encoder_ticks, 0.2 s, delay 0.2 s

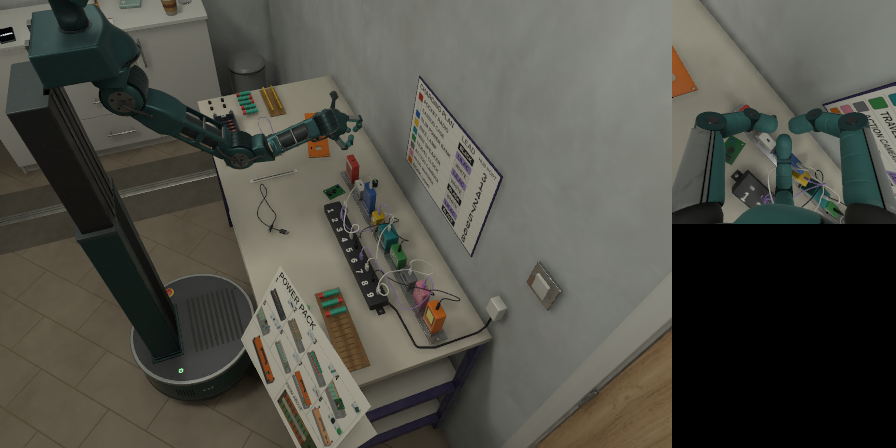R joints 11 41 72 53 -95 51, 712 21 253, 71 21 -68, 38 -92 11, 15, tips 0 -17 136, 13 7 136, -13 8 136. Torso joints 784. Base. Camera 221 -1145 1298, 22 60 -77, 94 -34 1
2168,2515,2872,2649,964,2631,15,0,-17,136,13,7,136,-13,8,136,784,0,0,2048

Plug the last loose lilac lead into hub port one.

2142,2476,2849,2593,902,2246,16,0,-17,137,13,8,137,-14,8,136,784,0,0,2048
